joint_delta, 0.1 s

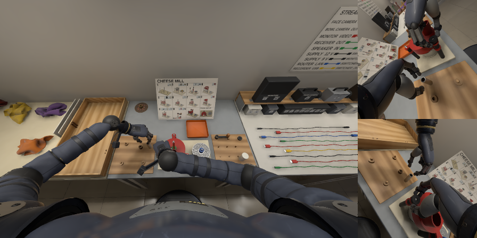R joints 25 11 -78 109 -3 -82 55, 348 95 986, 1 0 -100, 89 45 0, 28, tips 16 26 124, 24 69 125, 6 69 125, -10 43 56, -22 42 51. L joints 24 49 -48 95 82 -56 -57, 442 201 963, 0 0 -100, -18 98 0, 29, tips 15 -24 124, 24 -69 125, 7 -69 125, -10 -40 66, -21 -39 60. Torso joints 924. Base. Head 0 54. Camera 123 -1 1625, 58 0 -81, 0 -100 0

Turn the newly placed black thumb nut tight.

R593569467505704674285501t500499500i500500500m500500500r500499502l501499501 L500500500500501500499501t500500500i500500500m500500500r500500501l501500500 B500500500
